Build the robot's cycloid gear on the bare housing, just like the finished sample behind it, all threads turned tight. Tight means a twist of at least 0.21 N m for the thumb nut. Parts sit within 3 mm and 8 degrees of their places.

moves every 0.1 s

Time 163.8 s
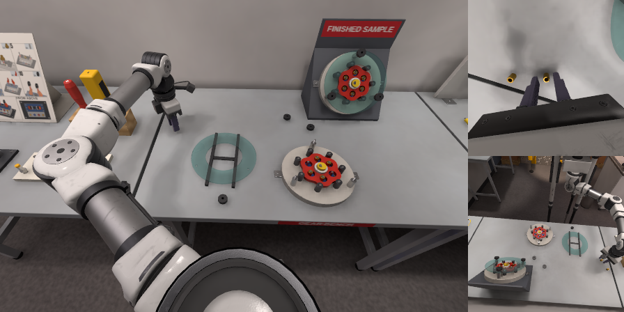C550 R445632394500600500556500417029e431574306 E503550

hold
hold
R500500500500500500471
hold
hold
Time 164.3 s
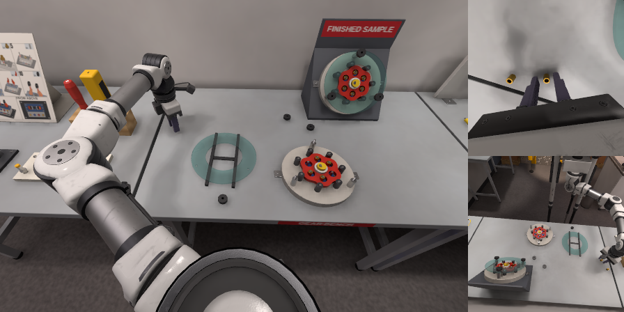C550 R445633394500600500556500417029e431574306 E503550

hold
hold
hold
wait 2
R500490500
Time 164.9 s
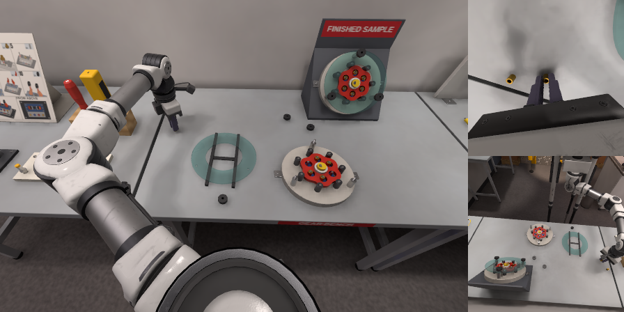C550 R445633394500600500556500417012e431574306 E503550

R500480499
R503467498
R508462496
R522462491500503500500
